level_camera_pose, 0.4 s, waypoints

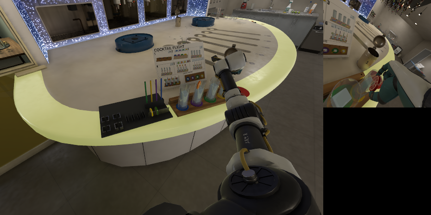R 409 420 743, 14 97 22, 53 -26 81, 30, tips 15 16 125, 15 76 125, 7 45 62, -10 42 56, -22 41 51. Base. Head -35 41. Camera 595, 0 67 74, 100 0 0
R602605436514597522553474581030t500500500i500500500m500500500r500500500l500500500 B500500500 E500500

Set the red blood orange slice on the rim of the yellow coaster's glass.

R602605436515597521553475581035t500495500i500505500m500499501l501499501 E501500
